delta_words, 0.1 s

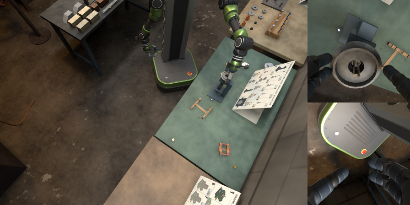R -17 1397 1114, 52 84 14, 42 -40 81, 29, tips 0 -24 145, 12 23 147, -12 23 146. L 467 1046 647, -2 100 -2, -29 -3 -96, 75, tips 0 45 145, 12 -47 146, -12 -47 146. Base. Camera 2042, -2 92 40, 100 2 0

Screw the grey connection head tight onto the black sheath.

R right 0 tipaway 0 close 1i500500500m500500500 L right 1 down 8 away 1 tipaway 1 cw 2 tipright 1 close 17t500495500i500505500m500505500 B500500500
